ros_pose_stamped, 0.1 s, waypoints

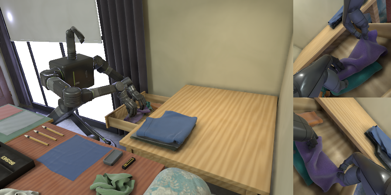R 532 21 749, -16 -4 -99, 96 24 -17, 1, tips 19 37 124, 22 54 127, 9 52 126, -13 47 122, -28 49 109. L 492 172 721, 8 -1 -100, -98 18 -8, 34, tips 15 -23 124, 21 -72 125, 4 -72 125, -13 -72 122, -28 -73 109. Base. Camera 1313 -963 1413, -50 77 -40, 85 52 -7
right_pose: {position: {x: 0.5316, y: 0.0209, z: 0.7485}, orientation: {x: -0.612, y: -0.786, z: 0.066, w: 0.052}}
right_gripper: {position: 0.0007}
right_thumb: {thumb_x: 0.0185, thumb_y: 0.0375, thumb_z: 0.1237}
right_index: {index_x: 0.0219, index_y: 0.0544, index_z: 0.1267}
right_middle: {middle_x: 0.0086, middle_y: 0.0521, middle_z: 0.1255}
right_ring: {ring_x: -0.0127, ring_y: 0.0469, ring_z: 0.1219}
right_little: {little_x: -0.0278, little_y: 0.0485, little_z: 0.1087}
left_pose: {position: {x: 0.4924, y: 0.1722, z: 0.7214}, orientation: {x: -0.641, y: 0.766, z: -0.030, w: 0.026}}
left_gripper: {position: 0.0339}
left_thumb: {thumb_x: 0.0145, thumb_y: -0.0231, thumb_z: 0.1244}
left_index: {index_x: 0.0210, index_y: -0.0715, index_z: 0.1251}
left_middle: {middle_x: 0.0039, middle_y: -0.0723, middle_z: 0.1250}
left_ring: {ring_x: -0.0126, ring_y: -0.0716, ring_z: 0.1217}
left_little: {little_x: -0.0276, little_y: -0.0735, little_z: 0.1090}
base: {forward: 0.0000, left: 0.0000, turn_left: 0.000}

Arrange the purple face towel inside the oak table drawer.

right_pose: {position: {x: 0.5315, y: 0.0209, z: 0.7485}, orientation: {x: -0.614, y: -0.784, z: 0.068, w: 0.054}}
right_gripper: {position: 0.0000}
right_thumb: {thumb_x: 0.0207, thumb_y: 0.0773, thumb_z: 0.1000}
right_index: {index_x: 0.0183, index_y: 0.0265, index_z: 0.1123}
right_middle: {middle_x: 0.0054, middle_y: 0.0391, middle_z: 0.1189}
right_ring: {ring_x: -0.0127, ring_y: 0.0472, ring_z: 0.1220}
right_little: {little_x: -0.0278, little_y: 0.0501, little_z: 0.1088}
left_pose: {position: {x: 0.4915, y: 0.1725, z: 0.7226}, orientation: {x: -0.641, y: 0.766, z: -0.029, w: 0.024}}
left_gripper: {position: 0.0417}
left_thumb: {thumb_x: 0.0146, thumb_y: -0.0178, thumb_z: 0.1244}
left_index: {index_x: 0.0210, index_y: -0.0752, index_z: 0.1252}
left_middle: {middle_x: 0.0039, middle_y: -0.0754, middle_z: 0.1250}
left_ring: {ring_x: -0.0125, ring_y: -0.0762, ring_z: 0.1216}
left_little: {little_x: -0.0276, little_y: -0.0781, little_z: 0.1090}
base: {forward: 0.0006, left: 0.0000, turn_left: 0.000}
